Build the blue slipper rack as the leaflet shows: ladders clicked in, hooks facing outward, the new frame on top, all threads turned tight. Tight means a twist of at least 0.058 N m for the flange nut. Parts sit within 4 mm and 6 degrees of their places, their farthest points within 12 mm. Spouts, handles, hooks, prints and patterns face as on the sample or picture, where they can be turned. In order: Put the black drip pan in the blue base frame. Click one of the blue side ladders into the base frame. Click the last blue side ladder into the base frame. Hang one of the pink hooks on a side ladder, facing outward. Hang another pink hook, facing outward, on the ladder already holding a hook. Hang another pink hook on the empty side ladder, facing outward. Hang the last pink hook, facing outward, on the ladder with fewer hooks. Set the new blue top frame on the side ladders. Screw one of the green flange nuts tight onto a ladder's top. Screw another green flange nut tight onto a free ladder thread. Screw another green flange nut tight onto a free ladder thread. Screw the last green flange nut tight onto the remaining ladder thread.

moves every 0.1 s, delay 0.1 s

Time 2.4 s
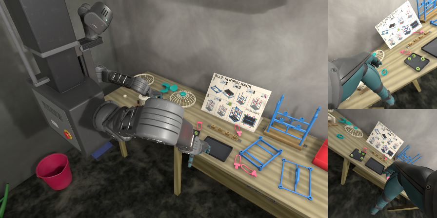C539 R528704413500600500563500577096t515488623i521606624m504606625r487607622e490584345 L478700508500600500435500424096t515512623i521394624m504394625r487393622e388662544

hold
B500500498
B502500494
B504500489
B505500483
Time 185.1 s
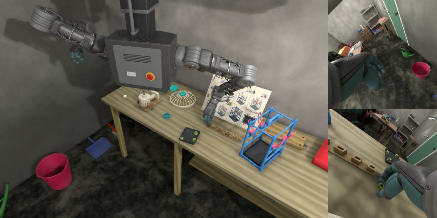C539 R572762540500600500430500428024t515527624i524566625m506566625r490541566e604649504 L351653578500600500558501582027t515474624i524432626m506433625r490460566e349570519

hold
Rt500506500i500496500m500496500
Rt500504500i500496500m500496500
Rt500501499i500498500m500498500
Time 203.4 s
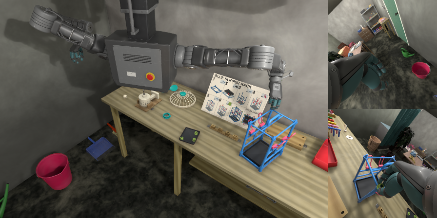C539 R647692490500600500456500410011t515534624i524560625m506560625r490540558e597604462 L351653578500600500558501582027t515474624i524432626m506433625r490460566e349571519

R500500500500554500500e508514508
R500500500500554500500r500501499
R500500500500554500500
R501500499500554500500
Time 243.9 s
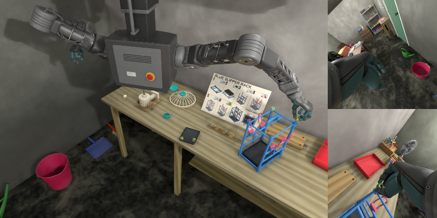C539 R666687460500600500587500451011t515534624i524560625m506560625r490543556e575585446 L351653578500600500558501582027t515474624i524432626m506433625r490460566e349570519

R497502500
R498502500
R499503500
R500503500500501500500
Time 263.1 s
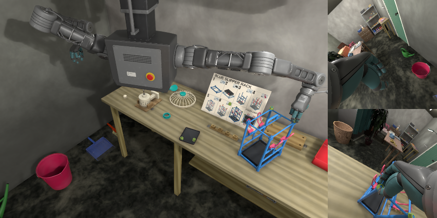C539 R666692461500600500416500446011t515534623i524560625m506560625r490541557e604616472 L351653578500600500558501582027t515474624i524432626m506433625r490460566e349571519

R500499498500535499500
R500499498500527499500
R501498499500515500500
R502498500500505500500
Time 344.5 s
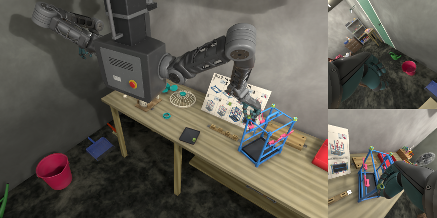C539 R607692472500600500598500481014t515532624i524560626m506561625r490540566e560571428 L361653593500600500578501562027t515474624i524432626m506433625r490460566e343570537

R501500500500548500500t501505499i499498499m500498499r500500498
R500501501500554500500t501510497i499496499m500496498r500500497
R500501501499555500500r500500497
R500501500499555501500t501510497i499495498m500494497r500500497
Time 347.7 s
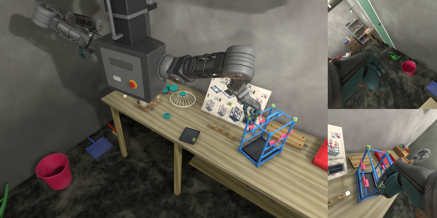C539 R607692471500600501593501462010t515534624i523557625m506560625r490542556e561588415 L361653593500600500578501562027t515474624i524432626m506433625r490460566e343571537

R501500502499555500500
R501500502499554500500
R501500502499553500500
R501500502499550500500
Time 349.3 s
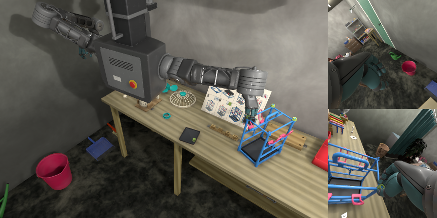C539 R608692472500600500522500402018t514529624i524561625m506564625r490543555e573603421 L361653593500600500578501562027t515474624i524432626m506433625r490460566e343571537

R499499500501446500500t501497500r500499505
R499499500501445500500r500499506
R499499499500445500500
R499500500500446500500r500499504
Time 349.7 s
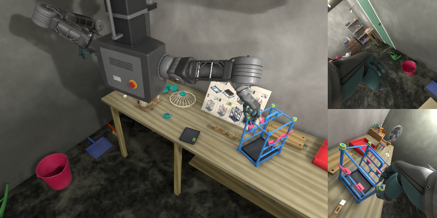C539 R608692472500600500586500449029t515525624i524568625m506569625r490541563e561587416 L361653593500600500578501562027t515474624i524432626m506433625r490460566e343571537

R499500500501446501500
R500500499501445501500
R501500498501445500500
R501500499501446500500
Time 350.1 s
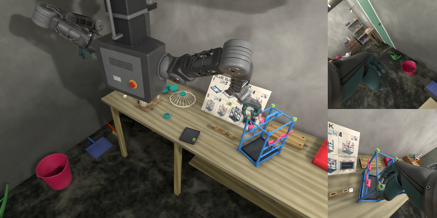C539 R607692472500600499596500529029t515525624i524568625m506569625r490540566e550576415 L361653593500600500578500562027t515474624i524432626m506433625r490460566e343571537

R501500499501446500500
R502500499501445501500
R501500499500445501500
R501500500500446501500
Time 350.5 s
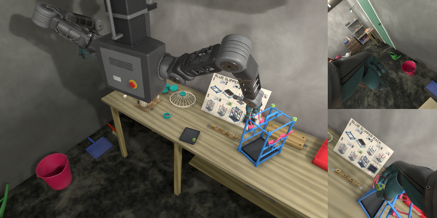C539 R608692471500600500544500590029t515525624i524568625m506569625r490540566e553576417 L361653593500600500578501562027t515474624i524432626m506433625r490460566e343571537

R501500501501446501500e525520504
R501500501501445501500
R500500500500445501500
R499501501499446501500
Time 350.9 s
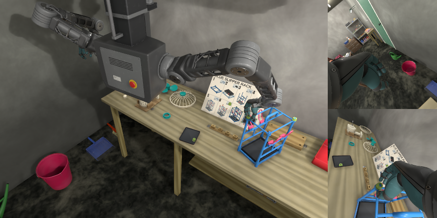C539 R608692472500600500463500593029t515525624i524568625m506569625r490540566e565585420 L361653593500600500578501562027t515474624i524432626m506433625r490460566e343570537

R500501501500446500500
R500500501500446500500
R499500501500446501500
R499500501499445501500
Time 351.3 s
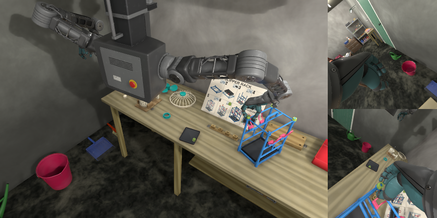C539 R608692472501600501407500536029t515525624i524568625m506569625r490540566e574595425 L361653593500600500578501562027t515474624i524432626m506433625r490460566e343570537

R499500501499445500500
R500500501500446500500
R499500501500446500500
R499500501500445500500
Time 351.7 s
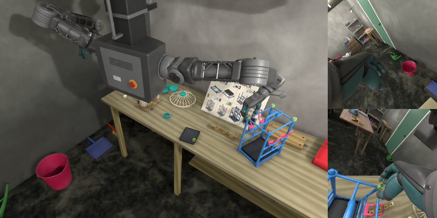C539 R608692472500600501410500456029t515525624i524568625m506569625r490540566e578602428 L361653593500600500578501562027t515474624i524432626m506433625r490460566e343570537

R499500501500445499500e501502501
R500500501500445499500
R500499501500446500500
R500499500499446500500
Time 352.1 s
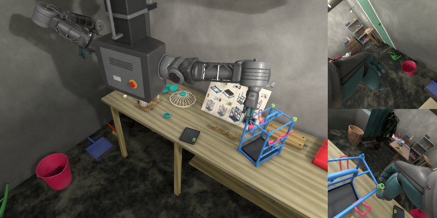C539 R607692472500600501472501404029t515525624i524568625m506569625r490540566e578599428 L361653593500600500578501562027t515474624i524432626m506433625r490460566e343570537

R500500499500445499500
R499500499500445500500
R499499500500446500500
R500499500501446500500
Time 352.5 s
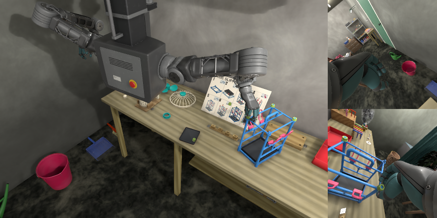C539 R607692472500600500551500414029t515525624i524568625m506569625r490540566e571584428 L361653593500600500578501562027t515474624i524432626m506433625r490460566e343570537

R500499500501445500500
R500499499500447500500
R500500499500457500500
R500500499501469500500
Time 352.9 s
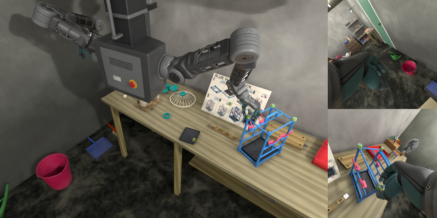C539 R607692472500600499597500477029t515525624i524568625m506569625r490540566e560571428 L361653593500600500578501562027t515474624i524432626m506433625r490460566e343570537

R500500500501483500500
hold
hold
hold
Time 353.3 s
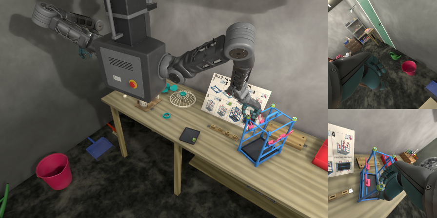C539 R607692472500600500600500498029t515525624i524568625m506569625r490540566e558569427 L361653593500600500578500562027t515474624i524432626m506433625r490460566e343570537

R500500500t500506500i499495500m500495500
R499500501500501500500t500511500i499490500
R499500501500502500500t500507500m500495500
R499500501500503500500t500504500i500496500m500495500
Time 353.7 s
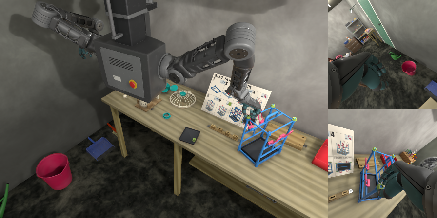C539 R607692472500600500600500496015t515532625i523561625m506564625r490540566e558569427 L361653593500600500578501562027t515474624i524432626m506433625r490460566e343570537

R500500501500504500500t500499500i500501500m500495500
R500501501500506500500t501504499i500498500m500499499
R500501500500512500500t501509497i499496499m500498498r500500497
R500500500500521500500t501507498i500497499m500500499
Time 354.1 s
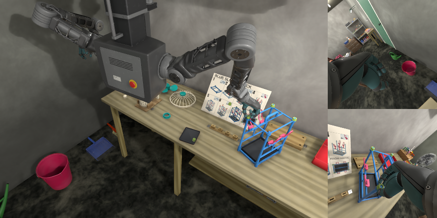C539 R607692472500600500599500485013t515533624i524560626m506561625r490540565e560571427 L361653593500600500578501562027t515474624i524432626m506433625r490460566e343570537

R501500501500536500500t501505499r500500497
R502500501500548500500t501505499m500499500r500500497
R501500500499554500500t502507498i499496499m500498499
R500500500499555500500t502508498r500500497
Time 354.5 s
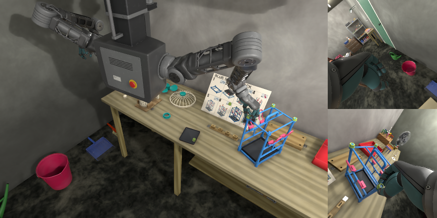C539 R607692472500600501570500428012t514534624i524560625m506561625r490540561e569581428 L361653593500600500578501562027t515474624i524432626m506433625r490460566e343570537

R501500500499555500500t502509498i499495499m500497499r500500497
R501501500500555500500t502509497i499494498
R501501500500555500500r500501498
R500501500500554501500t502510497i499492498m499496499
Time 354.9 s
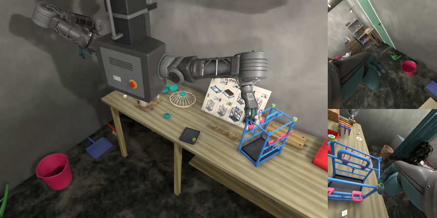C539 R607692472501600500494500400011t515534624i524560625m507561625r490540558e577597429 L361653593500600500578501562027t515474624i524432626m506433625r490460566e343570537

R500501500500554501500r500501499
R500501499500554500500
R500501499499555500500m500498499r500501499
R500501499500555500500
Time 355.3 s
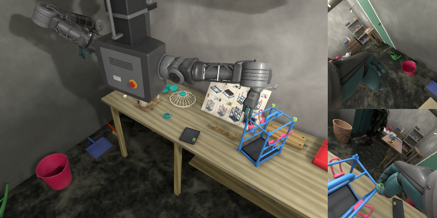C539 R607692472500600500423500436010t514534624i524560626m506559624r490542557e579604428 L361653593500600500578500562027t515474624i524432626m506433625r490460566e343570537

R500501499500554500500
R500501499500554500500
R500501499500554500500
R499501499500554500500
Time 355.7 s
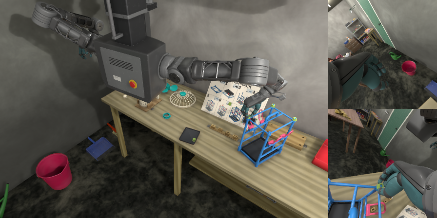C539 R608692472500600500401500513010t514534624i524560626m506560624r490542556e575597426 L362654593500600500578500562027t515474624i524432626m506433625r490460566e343570537

R499501499500555500500e481478488
R499501499501555500500t504511497i498493497r500501499
R499500499501554499500
R499500499500554499500
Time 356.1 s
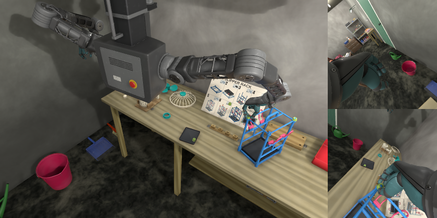C539 R608692472500600500442500582010t515535624i524560625m506560624r490543556e567587421 L361654593500600500578500562027t515474624i524432626m506433625r490460566e343570537

R499500500500554500500
R499500500500554500500
R499500500500554499500
R500500500500554499500
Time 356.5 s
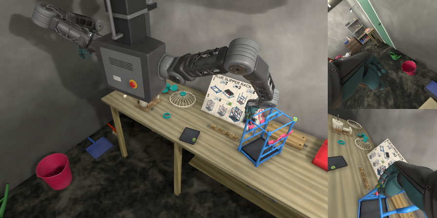C539 R607692472499600500521500598010t515535624i524561625m506560624r490543555e556577418 L361653593500600500578500562027t515474624i524432626m506433625r490460566e343570537

R500500500500554499500t502510497i498491497
R500500500500555499500
R500500500500555499500e493504493
R501499500500554499500
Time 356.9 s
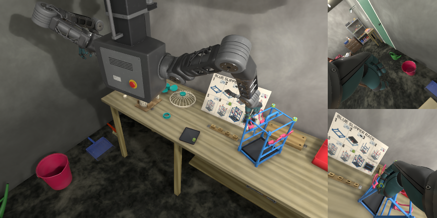C539 R607693472499600501586500551010t515535624i524560625m506560624r490543555e549575414 L361653593500600500578501562027t515474624i524432626m506433625r490460566e343570537

R501499500499554499500
R501500500499554500500m500499500
R501500500499554500500
R502499500499555499500
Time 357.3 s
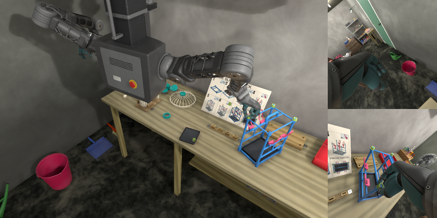C539 R607693472499600501596501472010t515535624i524560625m506560625r490543555e558585414 L361653593500600500578501562027t515474624i524432626m506433625r490460566e343570537

R502500500499555499500
R502500501499554500500
R502500501499554500500
R502500501499554500500
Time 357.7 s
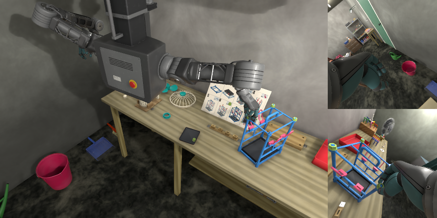C539 R607693472500600501545501411010t515535624i524560625m506560625r490543555e571601419 L361653593500600500578501562027t515474624i524432626m506433625r490460566e343570537

R502500500499550500500
R501500500499543500500
R501500500499526500500
hold
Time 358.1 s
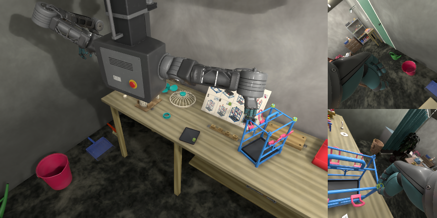C539 R607693472500600500485500401010t515535624i524560625m506560625r490543555e576610423 L361653593500600500578501562027t515474624i524432626m506433625r490460566e343570537

Rt503508498m501499500
Rt503506498i499493498m501500500
Rt502505499i499495499
R500499500500497500500t501502500i500498500m499500500
R500499500500492500500t500499500i500501500m499501500
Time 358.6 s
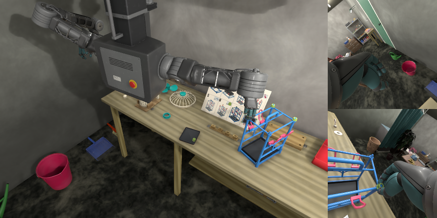C539 R607693472500600500486500401012t515534624i524561626m506561625r490543555e576610423 L361653593500600500578501562027t515474624i524432626m506433625r490460566e343570537

R500500500501481500500t500497500i500503500m499503500
R500500500501469500500t500495500i499505500m500505500
R500500500500458500500t500492500i499507499m500508500r500498504
R500499499500451500500t500494500i500505499m501505500r500499505
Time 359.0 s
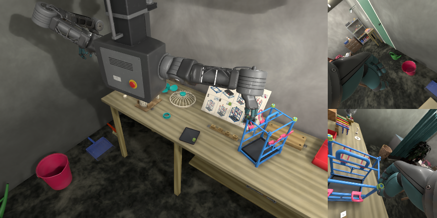C539 R607693472500600500530500404022t515529624i524566626m506566625r490543556e573604421 L361653593500600500578501562027t515474624i524432626m506433625r490460566e343570537

R500499499500448500500r500499506
R500499499500448500500r500499506
R499500500501449500500r500499505
R499500500501449500500
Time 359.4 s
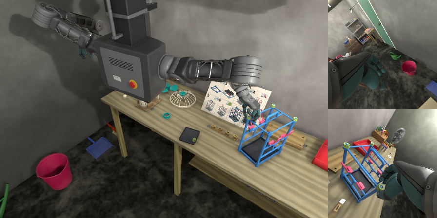C539 R607692472500600500588500453028t515525624i524569625m506568625r490541564e562589416 L361653593500600500578501562027t515474624i524432626m506433625r490460566e343570537

R500500499500448500500
R501500499501448501500
R500500499501449501500r500499501
R501500499501449500500
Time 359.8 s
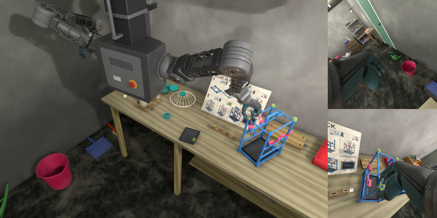C539 R607692472500600500596500529028t515525624i524569625m507568625r490540566e551577414 L361653593500600500578500562027t515474624i524432626m506433625r490460566e343570537

R501500499501448500500
R502500499501448500500
R502500498500449501500
R501500499500449501500
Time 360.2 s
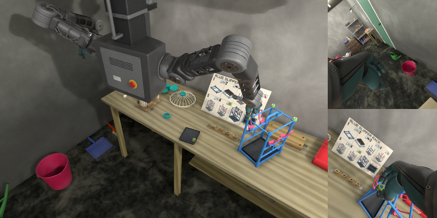C539 R607692472501600500547500588028t515525624i524569625m507568625r490540566e552575416 L361653593500600500578501562027t515474624i524432626m506433625r490460566e343570537

R500500501501449501500
R500500501501448501500
R500500501500448501500
R500500501500449501500
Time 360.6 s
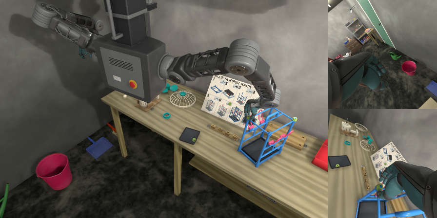C539 R608692472500600500471500596028t515525624i524569625m507568625r490540566e562582420 L361653593500600500578501562027t515474624i524432626m506433625r490460566e343570537

R500500501500449501500e524524508
R500500501500449500500
R500500501500449500500
R499501501499449501500
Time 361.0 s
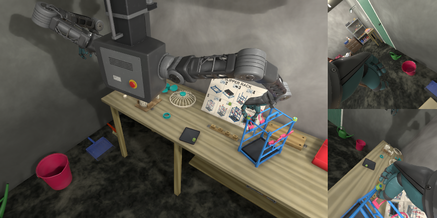C539 R608692472500600501412500548028t515525624i524569625m507568625r490540566e572592424 L361653593500600500578501562027t515474624i524432626m506433625r490460566e343570537

R499501501499448500500
R499500501500448500500
R499499501500449500500
R500500501499449500500
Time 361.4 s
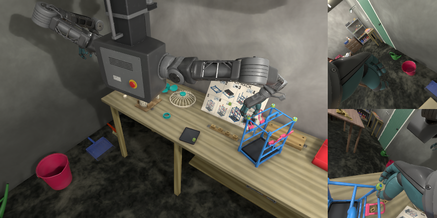C539 R607692472500600501404500472028t515525624i524569625m507568625r490540566e577601428 L361653593500600500578501562027t515474624i524432626m506433625r490460566e343570537

R500500501499448500500
R499500501500448500500
R499500500500449500500
R500500500500450499500
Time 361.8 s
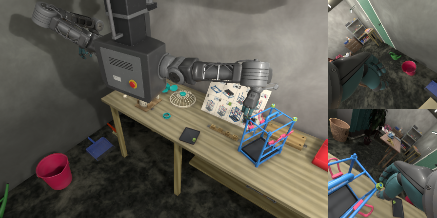C539 R607692472500600500451500413028t515525624i524569625m507568625r490540566e579602429 L361653593500600500578501562027t515474624i524432626m506433625r490460566e343570537

R500500500500458500500
R500500500500470500500e495490497
R500500500500484500500
hold
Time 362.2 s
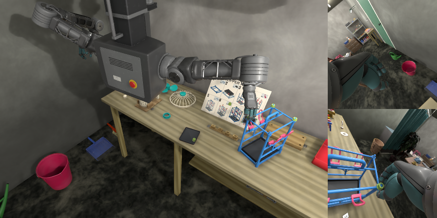C539 R607692472500600500497500400028t515525624i524569625m507568625r490540566e577598429 L361654593500600500578501562027t515474624i524432626m506433625r490460566e343570537

hold
hold
Rt500510500i500489500m500490500
R501500499500501500500t501504499i500499500m500498499r500500499
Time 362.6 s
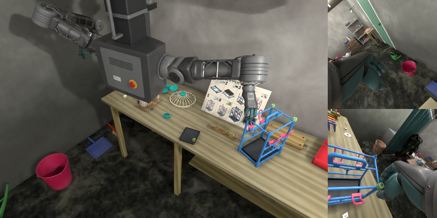C539 R607692472500600500497500400024t515527624i524567625m507566625r490540566e577598429 L361653593500600500578501562027t515474624i524432626m506433625r490460566e343570537

R501500499500502500500t500503500i500498500m500497500r500501500
R501500499500503500500t500503500i499501500
R501500500500503500500t500502500i500501500m500501500
R500500500500505500500t500504500i500501500m500501500
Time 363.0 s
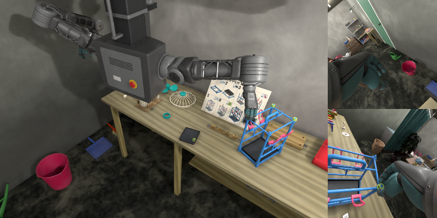C539 R607692472500600500493500400017t515532624i524565625m507564625r490541566e577598429 L361653593500600500578501562027t515474624i524432626m506433625r490460566e343570537

R500501500500512500500t500502500i500499500m500498500
R500501500500522500500t501506498i499496499m500495499r500500498
R500500499500535500500t501509497i499494499m499494498r500500497
R501500499500546500500t501507497
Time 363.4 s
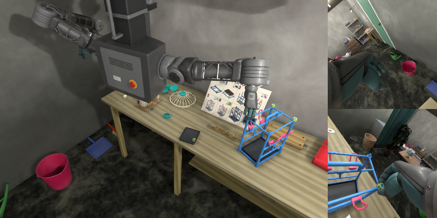C539 R607693472500600500461500408013t515535624i523563625m506562625r490541564e578602429 L361653593500600500578501562027t515474624i524432626m506433625r490460566e343570537

R501500499500551500500r500500497
R500500500500553500500t501507498r500500497
R500500500499553500500r500500497
R500500500500552500500t501508498i500497499r500500497
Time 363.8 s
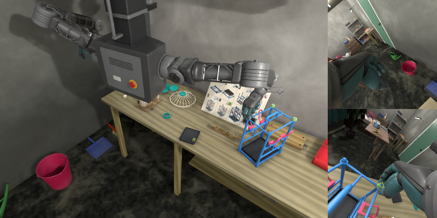C539 R608693472500600500407500463012t515535623i523562625m506561624r490541561e578603428 L361653593500600500578500562027t515474624i524432626m506433625r490460566e343570537

R500500499500552500500m500496499
R500500499500552500500i499496499r500501497
R500500499500552500500t500508498i499496499
R500500499501552500500r500501498
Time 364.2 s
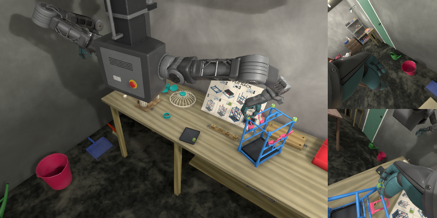C539 R608693472500600499408500539011t515535623i523562625m506561625r490542557e573594425 L361653593500600500578500562027t515474624i524432626m506433625r490460566e343570537

R500500499501552499500
R500500499500552499500r499501499
R499500500500552500500
R499500500501552500500e473480488
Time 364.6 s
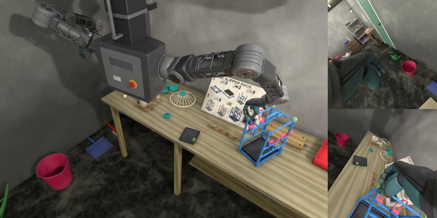C539 R608693471500600500463500593011t515535624i523562625m506561625r489543556e564583421 L361653593500600500578500562027t515474624i524432626m506433625r490460566e343570537

R499500500501552499500
R500500500500551499500
R500499500500548500500
R500499499500541500500
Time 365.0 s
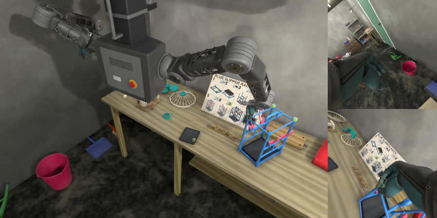C539 R607693471499600500538500592011t515535624i523562625m506561625r489543556e554576417 L361653593500600500578501562027t515474624i524432626m506433625r490460566e343570537

R500500499500524499500
hold
Rt500507498
Rt500505499m501497499
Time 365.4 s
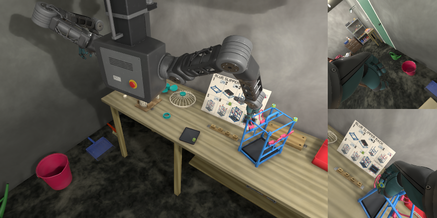C539 R607693471500600500557500582011t514535624i523562625m506561625r489543556e551576415 L361653593500600500578501562027t515474624i524432626m506433625r490460566e343570537

R501499500500501500500t500506498
R501499500500508500500t500507498
R500500501500516500500t500508498m500496499
R500500501500528500500
R500499500500539500500t501508498e496502496
